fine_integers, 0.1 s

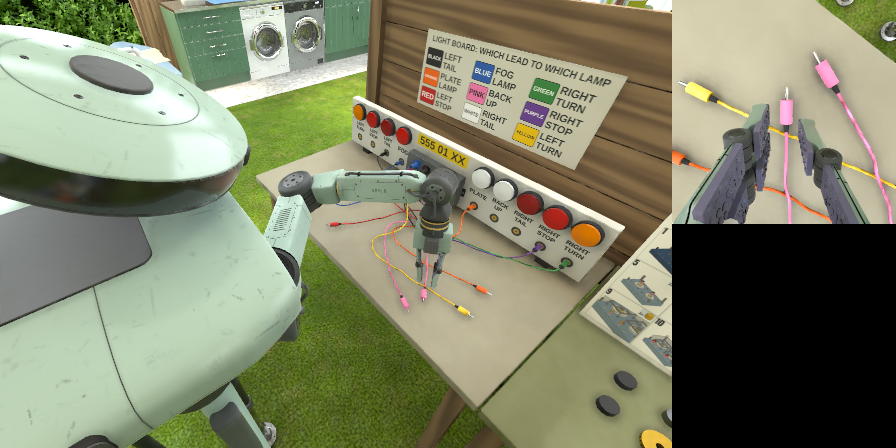R 624 -59 899, -10 -19 -98, -59 80 -9, 24. Base. Camera 136 -345 1559, 43 60 -68, 81 -59 -1
62423,-5919,89869,9115,-28371,2230,2386,0,0,0

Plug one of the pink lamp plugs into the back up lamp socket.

62267,-5827,89448,9108,-28322,2175,2386,2,-1,0
